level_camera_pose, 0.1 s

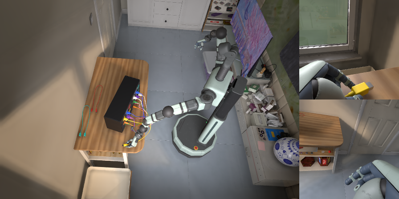R 544 1334 1480, -17 85 -49, -77 20 61, 21, tips 13 16 104, 13 63 105, 5 37 62, -8 34 56. L -103 1642 613, -76 64 -4, -7 -1 100, 6, tips 13 -27 104, 13 -52 105, 6 -37 54, -9 -35 49. Base. Camera 1658, 5 83 55, 100 -5 0
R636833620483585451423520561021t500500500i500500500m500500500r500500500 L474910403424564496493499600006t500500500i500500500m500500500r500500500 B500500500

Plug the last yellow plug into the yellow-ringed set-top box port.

L474906403424564496493499600000t500496499i501504499
